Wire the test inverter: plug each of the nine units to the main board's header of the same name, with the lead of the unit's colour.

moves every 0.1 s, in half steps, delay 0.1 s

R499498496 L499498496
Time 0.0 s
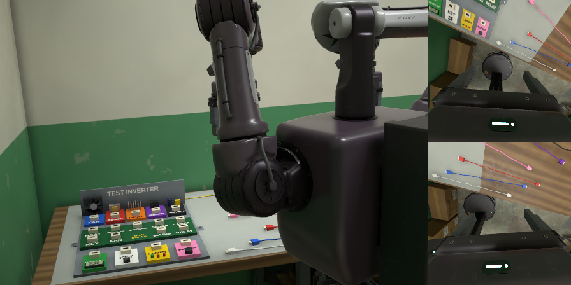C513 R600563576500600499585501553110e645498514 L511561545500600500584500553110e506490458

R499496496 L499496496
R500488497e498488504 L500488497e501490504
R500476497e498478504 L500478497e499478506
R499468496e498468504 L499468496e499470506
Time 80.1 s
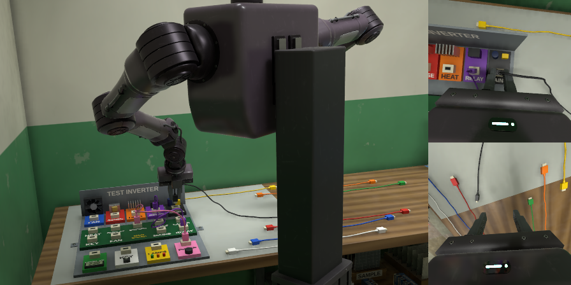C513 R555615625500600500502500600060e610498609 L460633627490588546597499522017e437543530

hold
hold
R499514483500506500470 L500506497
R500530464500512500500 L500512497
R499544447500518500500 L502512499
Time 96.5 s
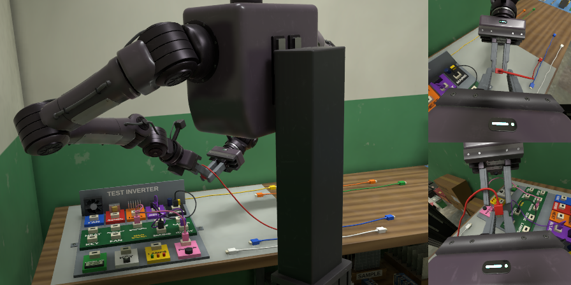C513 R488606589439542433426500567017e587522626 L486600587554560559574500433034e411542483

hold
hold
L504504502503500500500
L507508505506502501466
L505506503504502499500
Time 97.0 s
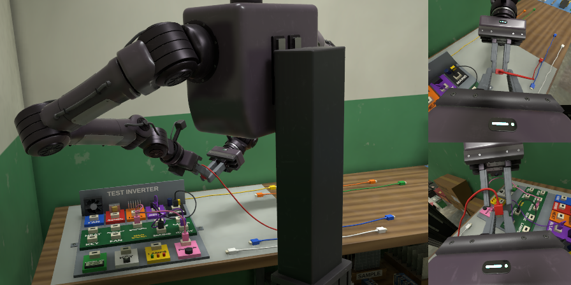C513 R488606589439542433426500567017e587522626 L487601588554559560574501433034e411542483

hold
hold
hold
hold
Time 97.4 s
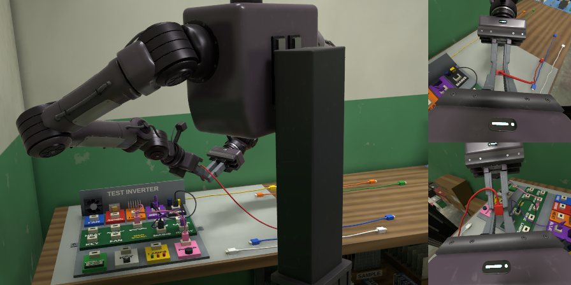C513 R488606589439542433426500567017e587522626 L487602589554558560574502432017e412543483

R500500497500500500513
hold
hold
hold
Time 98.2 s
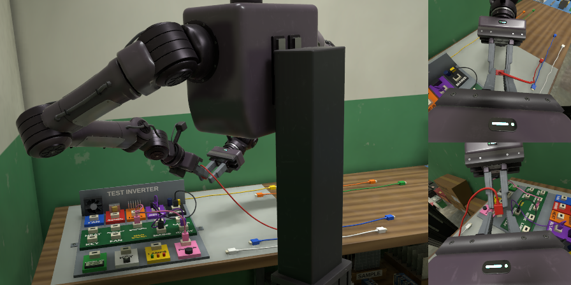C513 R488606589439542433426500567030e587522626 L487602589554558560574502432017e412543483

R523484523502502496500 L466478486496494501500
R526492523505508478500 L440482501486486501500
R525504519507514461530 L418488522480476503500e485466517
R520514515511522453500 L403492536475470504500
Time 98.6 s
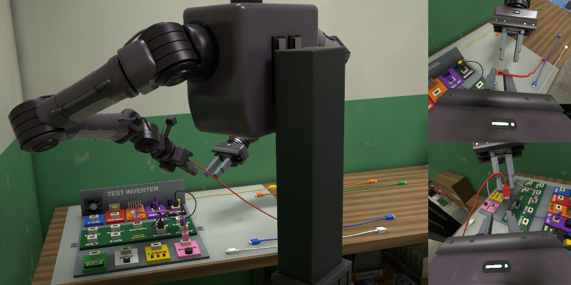C513 R492605594442551437429507570030e591519625 L477598589549563560579498439017e410539481

R517518512515526448500 L400494538475468504500
R517520509515528445500 L400494538477468506500
R519518508518530448500 L402498537478466507500
R519518508519532450500 L402508537479464506500
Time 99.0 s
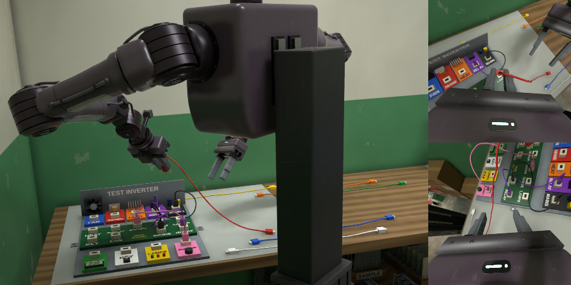C513 R496609597456577454452523585060e592516625 L454597598531576557592491461017e407533487

R519516511521536453500 L402518537482462506500e505486545
R520516510525538455500 L403528536485462507500e508490545
R520516510527538456500 L405534534486462508500e513498549
R517514509526536462500e426522525 L406534533489462509500e516504549
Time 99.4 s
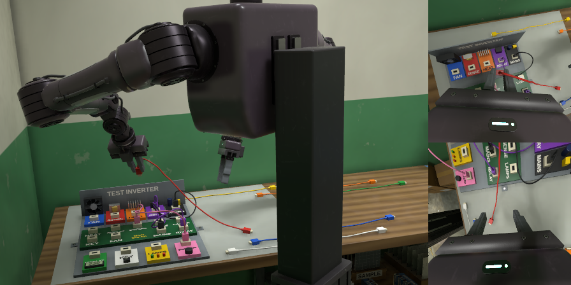C513 R501613600479595478486519597060e585519628 L432602607512584552599492490017e409530497

R516510510526534469500 L408534532492462509500e520504551
R513506507521526475500 L423542525493468508500
R510504503515518483500 L444550519495476507500
R507502499508510491500 L466556509498484504500
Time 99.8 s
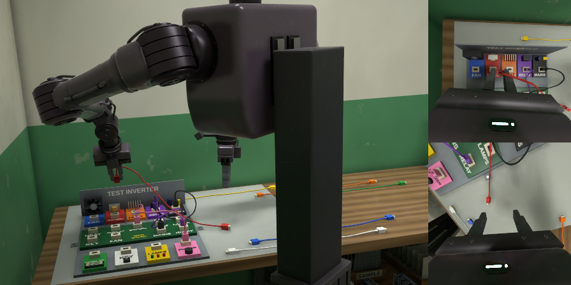C513 R504615602498600498510502599060e571523633 L414612614494588547599498517017e413531507

L482558504500492503500
L494562499
R499498496 L500560497501500502500
L502554496
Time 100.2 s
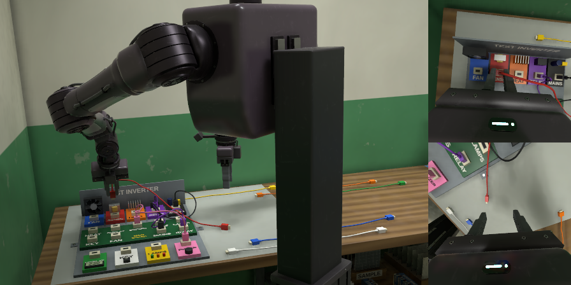C513 R505615603500600500513500599060e567524633 L410625616490588545598500522017e418537512

L502542496
L499522496
hold
L502498496
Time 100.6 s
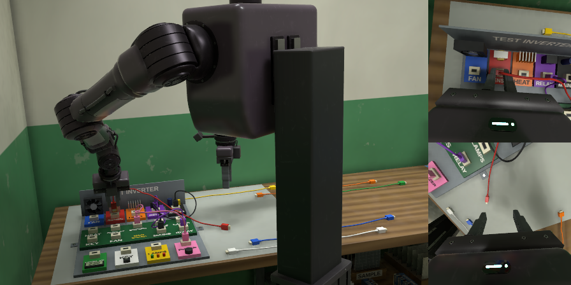C513 R504615603500600500513500599060e567524633 L410633616489588546598500522017e421541514

hold
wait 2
R501514489500506500470 L500506497
R503532478500512500500 L500512497
R504546466500516500500 L500512497502500499500
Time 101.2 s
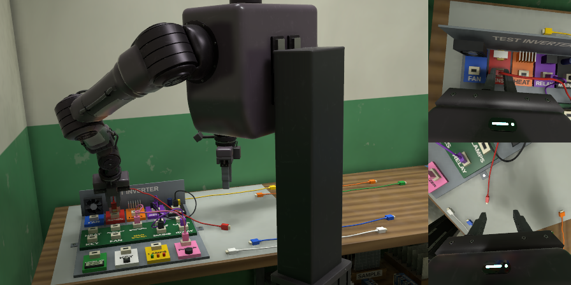C513 R505617602500600500515500599060e567525633 L410634616489588546598500522017e421542514

R502554460500520500500 L500508497
R502554460500520500500 L502510496
R501552463500518500500 L502512496
R501542472501516502500 L502516496
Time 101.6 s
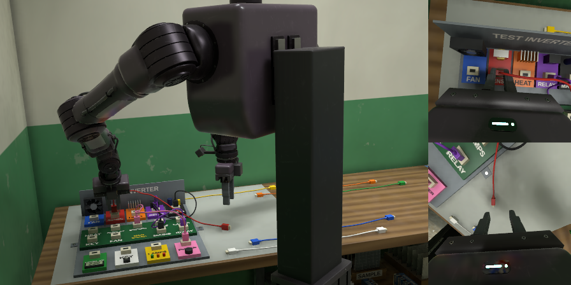C513 R505628594500600500529500596035e563532632 L410636616490588547598499522017e422543514

R500530480501512502500 L502522496
R500516490 L502528496e515504516
L501528494
L501524494
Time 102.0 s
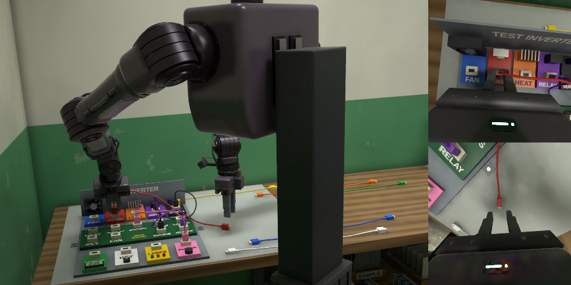C513 R505636589500600501537499593030e561537630 L410638616490587548597500522017e423543516

L501522494
L501512494
L501502494
L502500496
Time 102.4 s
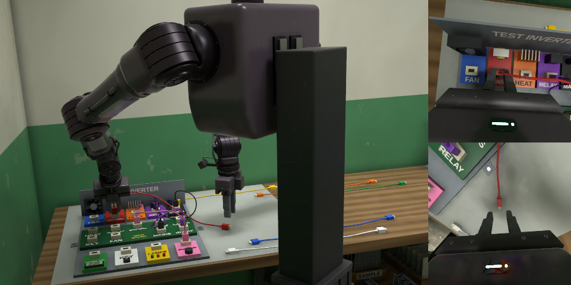C513 R505636590500600500537500593030e561537630 L410638616490587547598499522017e423543516

L502500496498500501500
hold
hold
hold
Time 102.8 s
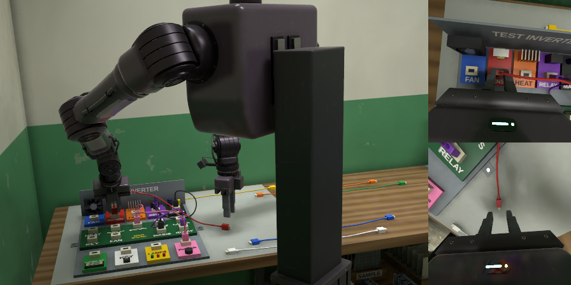C513 R505636590500600500537500593030e561537630 L410638616490588547598499522017e423543515

hold
R502518496500504500500 L500498497500500500511
R502540496500506500500e489512496
R502550496500506500500
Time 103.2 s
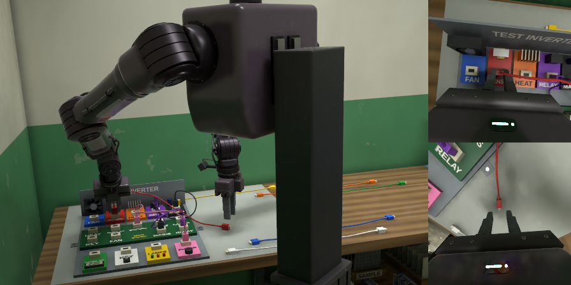C513 R505639589500600500539500592030e561538630 L410638616490588547598500522017e423543515

R502548496500506500500
R502534496
R500516497500500500470 L500496497
hold
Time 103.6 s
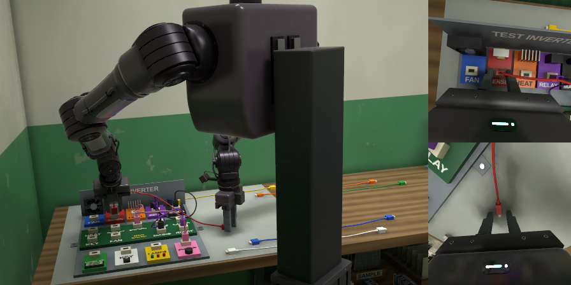C513 R505648589500600500542500591030e559541628 L410638616490588547598500522028e423543515

hold
hold
hold
hold
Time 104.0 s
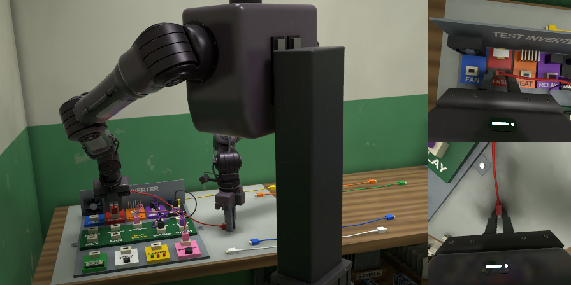C513 R506648589500600500541500591011e559542628 L410638616490588547598500522028e423543515

R500496497 L501496494
R500480497 L503478485
R499460498501498504500 L506456475500500500506
R490446497499490518500 L506432469
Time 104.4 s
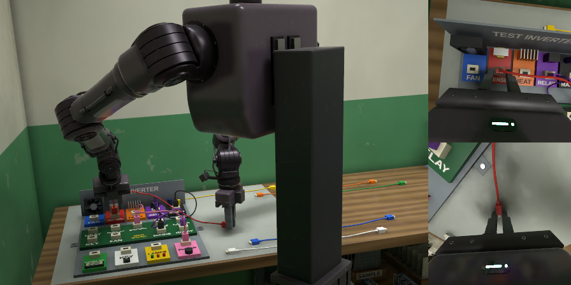C513 R506645589500600500541500591011e560541628 L410635614490588547597500522028e421542513

R485436497498482532500 L508414465
R480434498498476545500 L516406462e463460456
R476436499498472552500 L523406461500500497500e468460459
R476436501501472556500 L537412460501502492500e475470459
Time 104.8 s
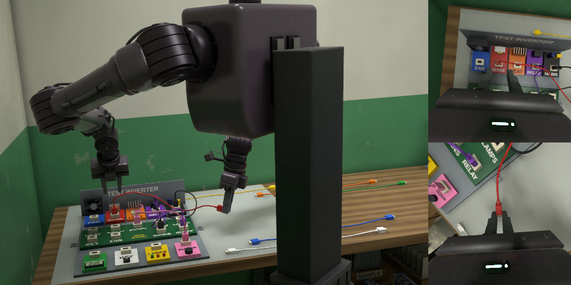C513 R502631589473596496526511596011e576531629 L413616607490588547597500522034e412535503

R473434501505474558500 L553422458502502486500e481478459
R462436504509474559500 L568432454504502482500e485486458
R458442508510476558500 L575440453502502480500e487490461
R456452509509480554500 L578442454502504480500
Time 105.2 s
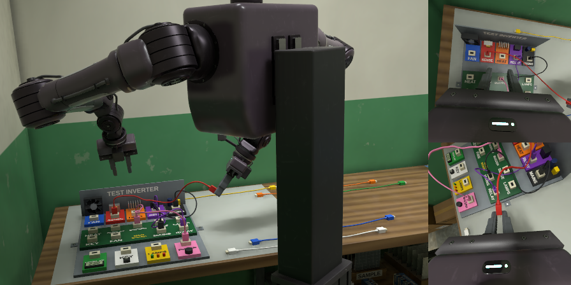C513 R495617590437577491500512599011e594519623 L426599597500587549597489521034e407530492

R459458509512484547500 L581442454504504479500
R469466506511488537500 L585448453503502478500
R478476502507492528500 L591456454503504478500
R489486499504496515500 L595474456504504479500e501506476
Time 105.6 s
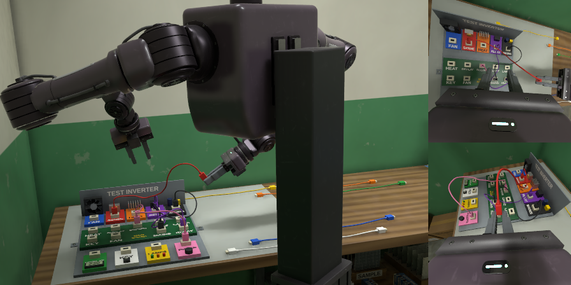C513 R487609593416553487486502599011e596519622 L444587587514585551595473518034e406529484

L599492458504504479500e504514479
R500500497500500500500 L602504458504504479500e509526483
L601512464504502479500e510532484
L595524478502502480500
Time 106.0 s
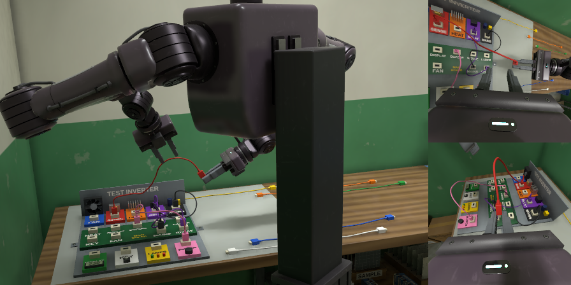C513 R486608593414550487485500599011e595520622 L466586578528580553590458515034e407532479

L587536497502504486500
L561546523501502492500
L535550544
L519540546502500499500
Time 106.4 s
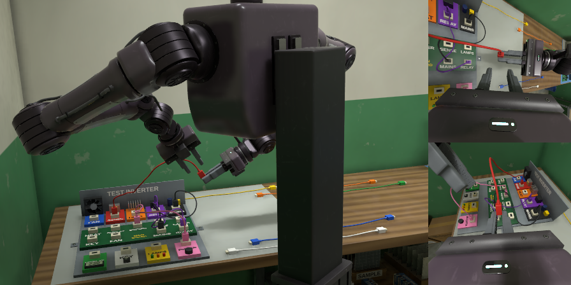C513 R486608593415550487485500599011e595520622 L482595581536577553586450514034e411542482

L511526540
L506520533
L502514529
L501506517
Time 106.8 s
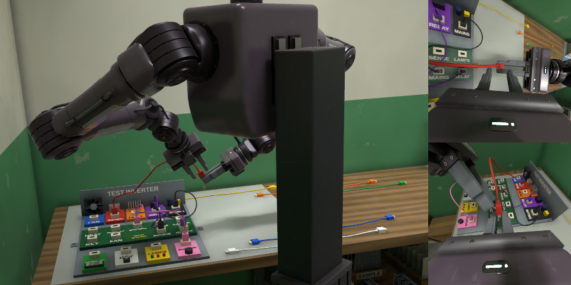C513 R486608593415550487485500599011e595520622 L484601590536576553586450513034e415547491

hold
hold
hold
hold
L501504502499502498500
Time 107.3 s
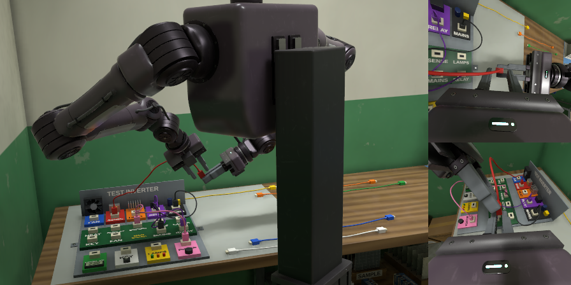C513 R486608593415550487485500599011e595520622 L484601592536576553586450513034e416547493

L502508506499504496466
L502504506
hold
hold
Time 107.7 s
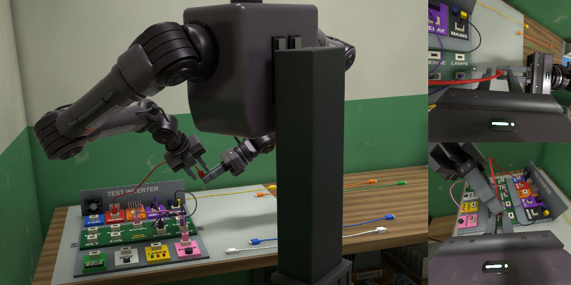C513 R486608593415550487485500599011e595520622 L485603593539576552585448512034e416548494

hold
hold
R500498497500500500519
hold
hold
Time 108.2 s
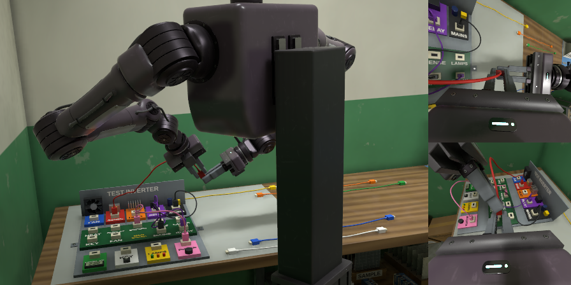C513 R486608593415550487485500599011e595520622 L485603593539576552585448512017e416548494

hold
hold
hold
R503498498 L498496494
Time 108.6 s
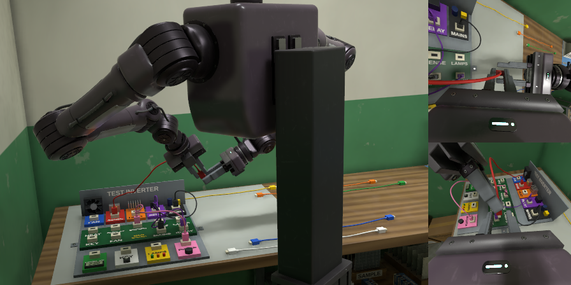C513 R486608593415550487485500599030e595520622 L485603593539576552585448512017e416548494

R517490499 L489484489500500503500
R534482498504496499500 L473472485498500507500e482474496
R538490493522484495500 L447472494496498518500e479462509
R530504484538472493500 L421480506495496529500e483458521
